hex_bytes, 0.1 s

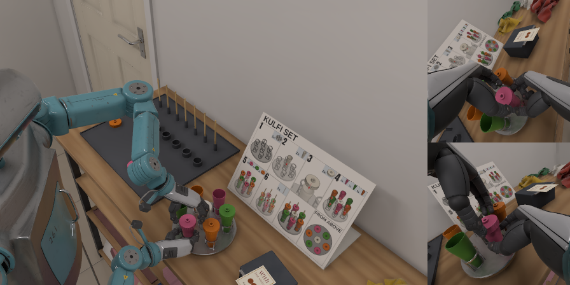R -72 1015 733, 23 44 87, 97 0 -26, 15, tips 15 26 124, 16 68 125, 6 45 63. L -69 959 735, 0 100 -1, -100 0 -7, 55, tips 15 -12 125, 21 -82 126, 4 -82 126. Base. Camera 1083, 0 67 74, 100 -1 0

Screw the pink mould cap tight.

800800800800800800FF08008008008008008008008008007FE7F67FC8107F35AE6EB80080080080080080080080E800800800800
